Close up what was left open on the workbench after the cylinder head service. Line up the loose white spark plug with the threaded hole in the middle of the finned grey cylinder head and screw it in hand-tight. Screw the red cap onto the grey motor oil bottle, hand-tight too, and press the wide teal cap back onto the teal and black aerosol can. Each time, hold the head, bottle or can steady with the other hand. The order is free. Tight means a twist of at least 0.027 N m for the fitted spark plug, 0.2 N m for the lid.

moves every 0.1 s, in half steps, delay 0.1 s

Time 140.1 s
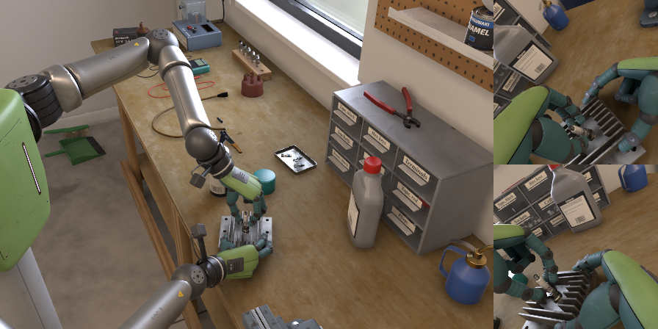C537 R495716453504541591600499496079t515501625i523595626m507595626r490543556l478542551e425685339 L497707464499600500400499509016t515469625i524437626m506437626r490460566l478461559e442632544

L502500502502388500500e560508412
L502500500502388500500e554514411
L500502500502390502500e545520417
L500502500503390504500e537510418
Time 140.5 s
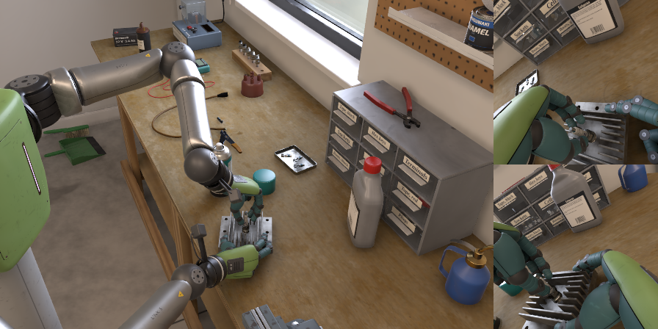C537 R495716453504541591600499496079t515501625i523595626m507595626r490543556l478542551e425685339 L497707465501600499425500433016t515469625i524437626m506437626r490460566l478461559e454635527

L500502500501392504500e531478419
L500500498500402502500e522454426
L500498498502418500500e514462443
L502498500502452500500e508482469
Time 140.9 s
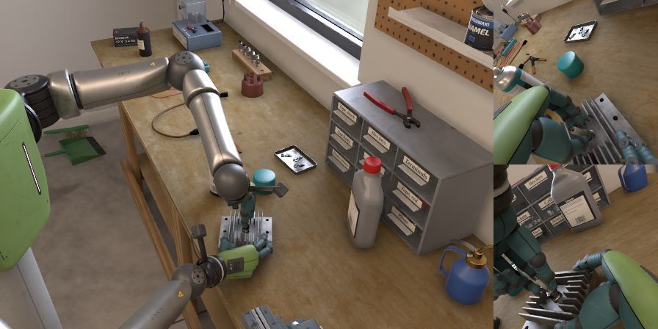C537 R495716453504541591600499496079t515501625i523595626m507595626r490543556l478542551e425685339 L497707464500600499496499400016t515469625i524437626m506437626r490460566l478461559e460632511

L502500500500484502500e503494490
hold
L500500500
Lt500497500i500504500m500504500
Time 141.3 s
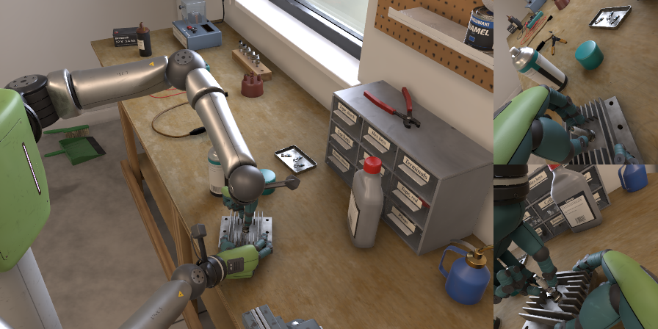C537 R495716453504541591600499496079t515501625i523595626m507595626r490543556l478542551e425685339 L497707464500600500517500401016t515469625i524437626m506437626r490460566l478461559e461629507

Lt500495500i500506500m500506500
Lt500495500i500506500
Lt500495500i500506500m500506500
Lt500500499i500506500m500506500
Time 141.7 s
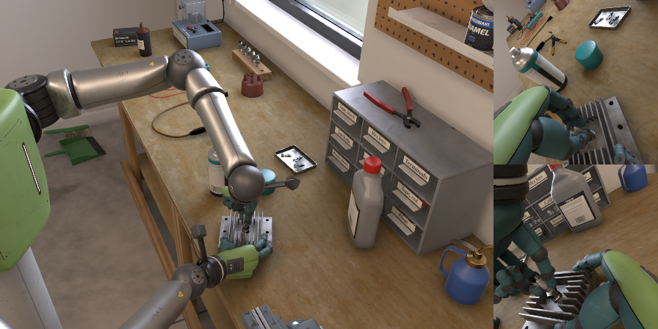C537 R495716453504541591600499496079t515501625i523595626m507595626r490543556l478542551e425685339 L497707464500600500517500401008t515465625i524442626m506442626r490460566l478461559e461629507

Li500506499m500506499
Lt500494498i499502498m500502498
Lt501488497i499502498m500503497r500500498l501500498
L500500500500506500500m500502498r500500497
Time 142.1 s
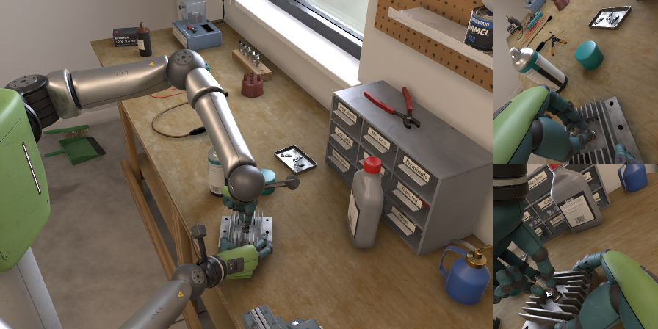C537 R495716453504541591600499496079t515501625i523595626m507595626r490543556l478542551e425685339 L497707464500600500517500401003t515465624i523448625m506446626r490460566l478461559e461629507

L500500500500534500500t500491497m500504498l501499497
L500500502500566500500t500492498r500500497
L500500502500588500500r500500497l501500498e485472538
L500500502500604500500t500491497i499503499l500500498e477468554
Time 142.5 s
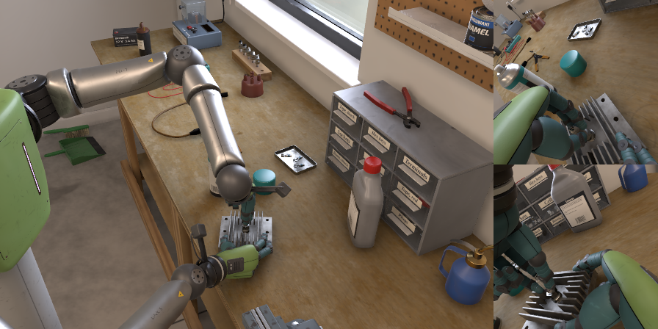C537 R495716453504541591600499496079t516501625i523595626m507595626r490543556l478542551e425685339 L497707464500600500483500402002t516463624i523448625m507445625r490460562l479460556e460628509

L498500500498608500500t500489497m499505498r500500497l500500498e471472567
L498500500498608500500t500488496m499505497l500500498e465478576
L498500500500610498500i499504499m499506497r500499497l500499498
L498500500500612498500l500499498e446516601
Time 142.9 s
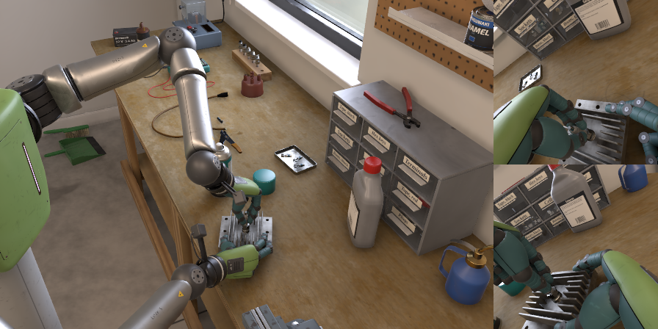C537 R495716453504541591600499496079t516502625i523595626m507595626r490543556l478542551e425685339 L497707464499600500416500446001t516462624i523447625m506445625r490460559l479460554e455622522

L500500500498608500500l500499498e441520595
L500500502498606500500r499499499e443506579
L500498500498596498500e453496555
L500500500498584498500e466488533
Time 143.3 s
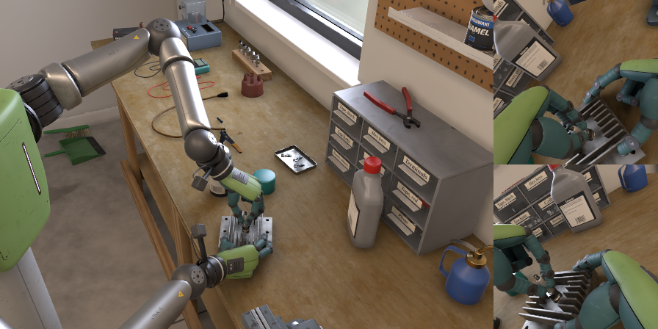C537 R495716453504541591600499496079t516501625i523595626m507595626r490543556l478542551e424685339 L497707464499600501403499523001t516462624i523448625m506445625r490459557l478459551e443624541

L500500500498576500500t499489496r500499499l500499499
L500500500498562500500
Rt499511500i500494500 L502498500498552498500e496490501
L504498499500548498500e497516508
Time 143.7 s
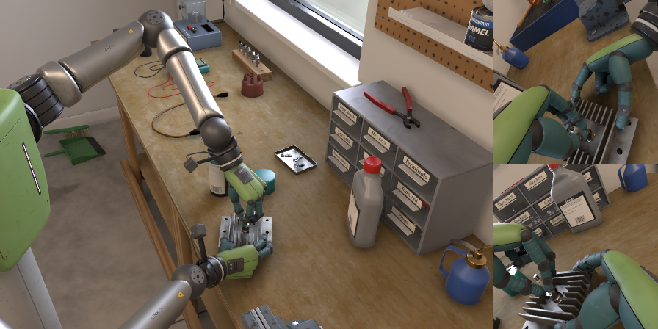C537 R495716453504541591600499496079t516501625i523595626m507595626r490543556l478542551e424685339 L496707464499600500424499566000t515462624i523448625m506445625r490458556l478458551e439620545

L504500499500548500500t499493498i500501499m500504498r500499500e496544515
L502498502500554500500t499492497i500502499m500505498e498562516
L502498502500560500500t499490497
L502498500500566498500t499489496i499504499m500506497
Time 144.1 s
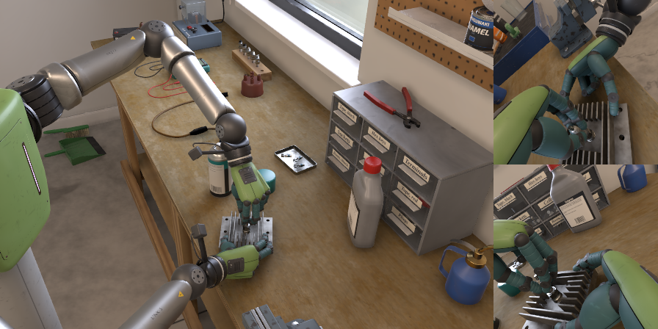C537 R495716453504541591600499496079t515502624i524596626m507596626r490543556l478542551e425685339 L497707465500600500459500591001t515462624i524448625m506445625r490457556l478458550e438627548

L502498500500574498500
L502498500500590500500
L502498500500604500500e552526438
L502498500500610500500e559514421
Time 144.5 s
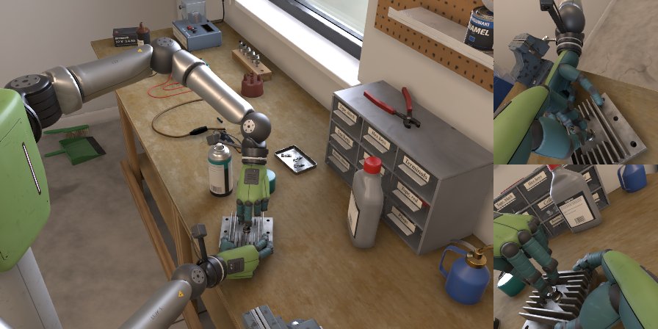C537 R495716453504541591600499496079t515502624i524596626m507596626r490543556l478542551e425685339 L497707465500600500519500598000t516462624i523448625m506445625r490457556l478458550e443637543

L500498498502612500500e560510410
L500498498502612502500e555508405
L500498500502610502500e547504406
L500498500502612500500e538498412
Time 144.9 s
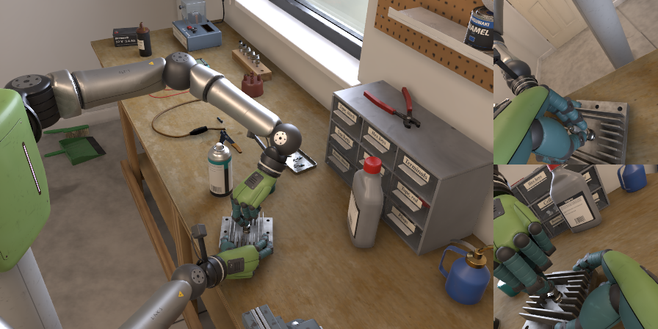C537 R495716453504541591600500496079t515502624i524596626m507596626r490543556l478542551e424685339 L497707464501600499585500552000t516462624i523448625m506445625r490457556l478458550e455639526

L500498500504606499500e527492423
L500498500504596501500e519490439
L500498500504574501500e512490458
L500498500502540500500
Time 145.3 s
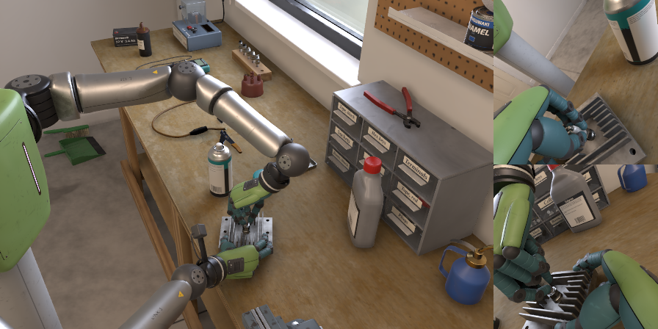C537 R495716453504541591600500496079t515502624i524596626m507596626r490543556l478542551e425685339 L497707464500600499598500480000t516462624i523448625m506445625r490457556l478458550e461638510

L500498500502512500500t498492497i499502498
Lt497493498i500502499m500505498
Lt497494498
Lt499496499i500501500m500503499
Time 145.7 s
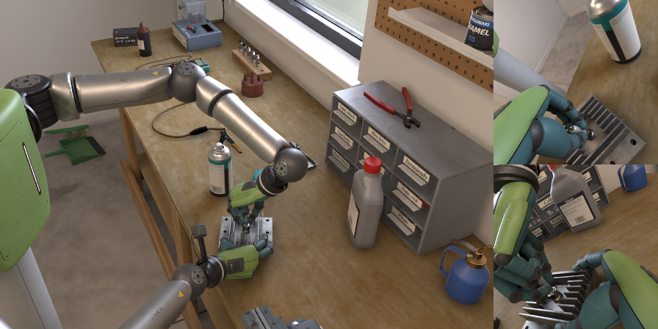C537 R495716453504541591600500496079t515502624i524596626m507596626r490543556l478542551e425684339 L497707464500600499596500470001t515462624i524447625m506445626r490457556l478458550e462638508

Lt500499500i499500500m500501500
L500500500t501500500i499499500m500499500
Lt500501500i500498500
L500500500500486500500t500502499i500498499m500498499
Rt501511501 L498500500500454500500t500503500i500497500m500497500
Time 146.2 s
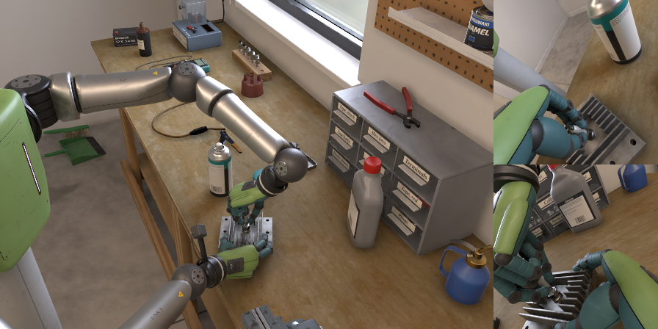C537 R495716453504541591600500496079t515502624i524596626m507596626r490543556l478542551e425684339 L497707464500600500596500470004t516463624i523446625m506443626r490457556l478458550e462638508

L498500502500424500500t500505500i500492500m500494499r500501502l500501502e490508540
L500502500500406500500m500495500r500503504l500501503e482506557
L500502500500394500500m500497500r500502506l501502506e472506575
L500500500500390500500r500500504l501501503e462502586
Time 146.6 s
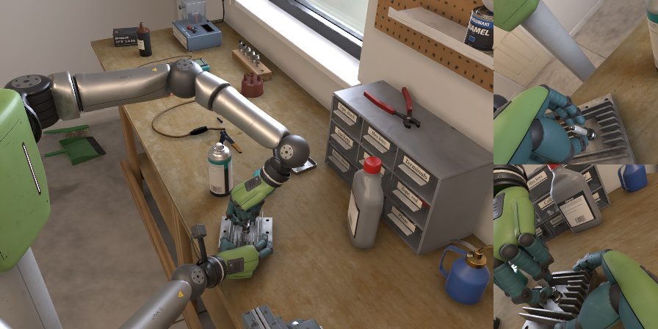C537 R495716453504541591600500496079t516501625i524595626m507595626r490543556l478542551e425684339 L497707464500600500595499531015t515468624i523439625m506438625r490459559l478459553e459639515

L500498500498392500500r500500503e455496591
L500500500498392500500r500500502l501501503e446492591
L498500502498388500500r500500502l500501504e440486590
L498500500498390498500r500500502l500501503e441478579
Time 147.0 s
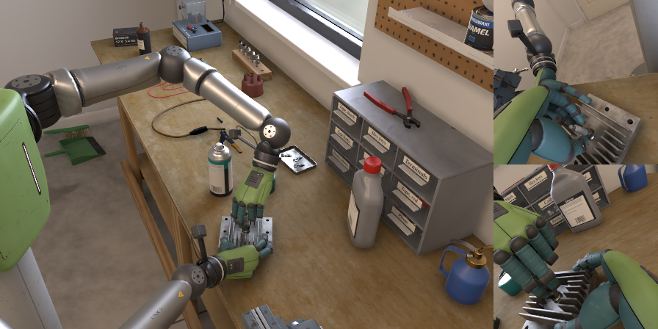C537 R495716453504541591600499496079t516501625i524595626m507595626r490543556l478542551e425685339 L497707464500600501541499591016t516469624i523438625m506437625r490459563l479461557e450639534

L498500498498400498500r500500502l500500502e450472558
L498500498498416498500e465466537
L498500500500430500500e478456517
L500500500500438500500e488450504
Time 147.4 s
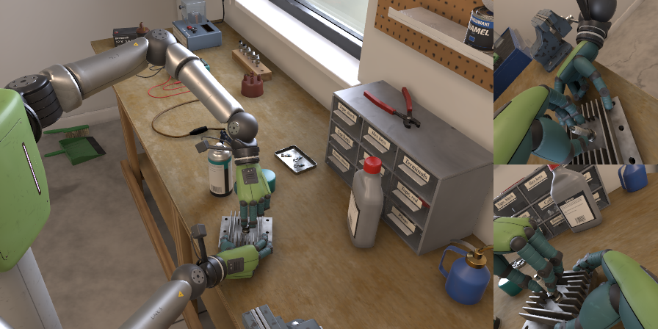C537 R495716453504541591600499496079t516501625i524595626m507596626r490543556l478542551e425685339 L497707465500600500473500596016t516469624i523438625m506437625r490459565l479461560e440633547

L500500498500442500500e493452497
L498500498500446500500e496474499
L498500498500448500500e495502505
L500500500500448500500e495526511
